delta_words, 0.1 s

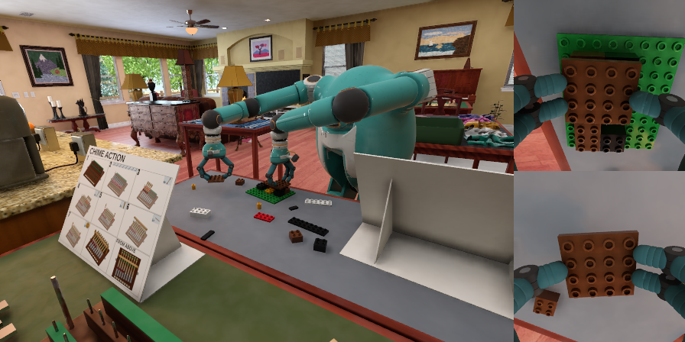R -175 366 969, 0 100 -1, -100 0 -2, 53, tips 0 -35 133, 12 35 134, -12 35 135. L 79 388 947, 0 100 1, -73 1 -69, 50, tips 0 33 132, 12 -34 135, -12 -34 135. Base. Camera 436, -1 33 94, 100 4 0

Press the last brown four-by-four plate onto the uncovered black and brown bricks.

R right 11 up 22 away 8 ccw 15 close 15t500504499i500497499m500497500 L right 0 close 15t500497499i500503499m500503499 B500500500
